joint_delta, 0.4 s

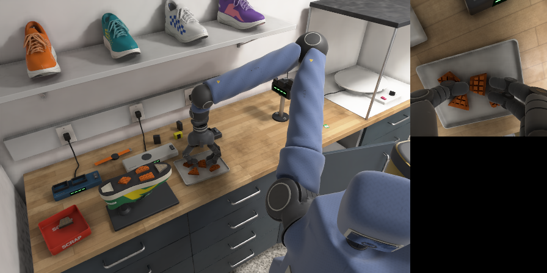R joints 39 134 -46 133 -68 25 -67, 275 -681 803, 1 0 -100, -100 10 -1, 36, tips 0 -30 159, 15 29 161, -15 29 160. Torso joints 373. Base. Camera 415 305 1680, -13 -79 -59, -98 19 -4

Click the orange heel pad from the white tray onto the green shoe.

R500499498501501497501492t500504500i500495500m500495500 B500500500
